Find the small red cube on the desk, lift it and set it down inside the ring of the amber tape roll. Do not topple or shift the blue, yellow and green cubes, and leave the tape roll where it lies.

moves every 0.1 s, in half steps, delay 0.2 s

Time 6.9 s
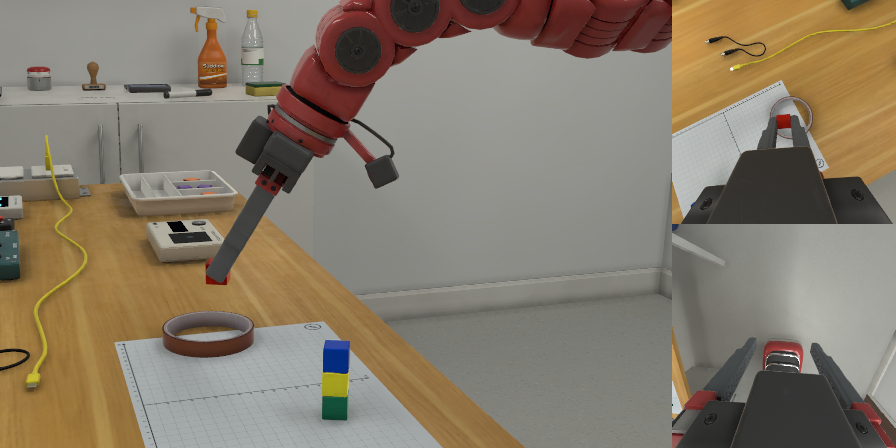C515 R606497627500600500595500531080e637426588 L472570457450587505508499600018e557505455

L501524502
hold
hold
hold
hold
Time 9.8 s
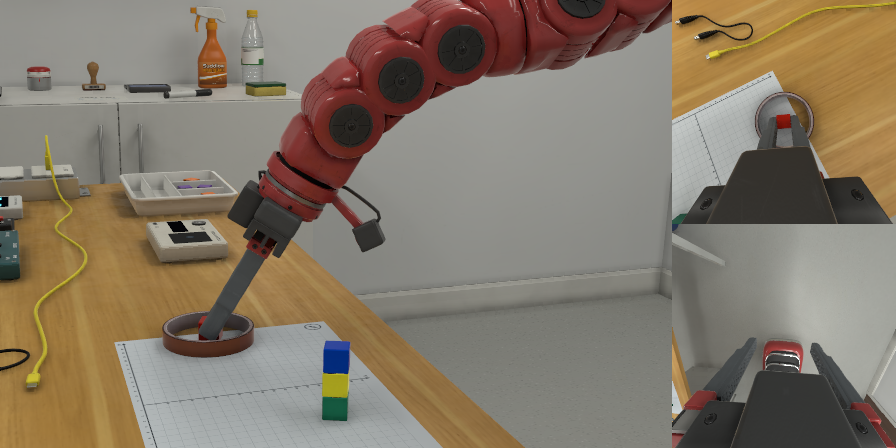C515 R607497627500600500595500531080e637426588 L470584459450586504507500600018e552509463

L503496501500500500514
L502496499500500500511
hold
L502498499
L502494499
L502482499
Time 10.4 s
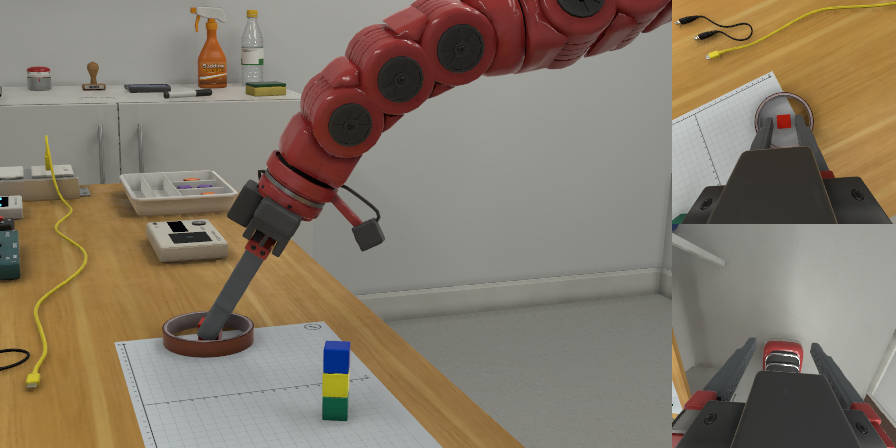C515 R607497627500600500595500531080e637426588 L470584459450586504507500600029e552509463

L503466498500500500505
L507448500
L516434499500500500529
L528420498
L540414494502500499529
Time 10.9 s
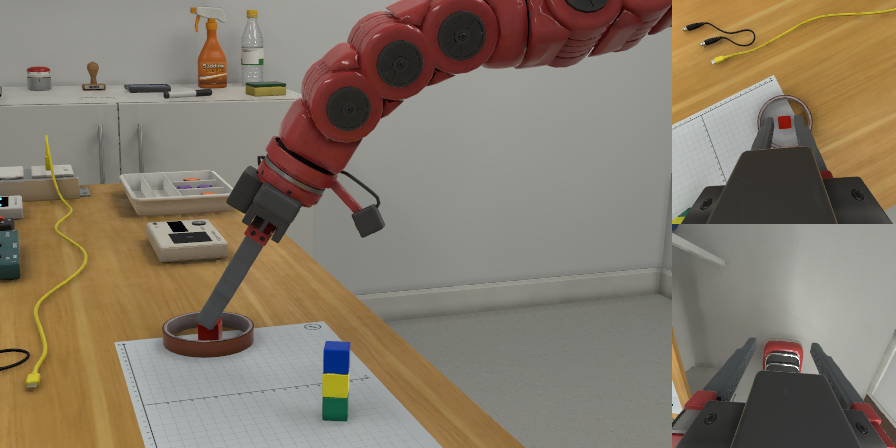C515 R606497627500600500595500531080e637426588 L470579459450586504507500600033e553508462

L544416496
L543430495502500499507
L533446499
L523464498
hold
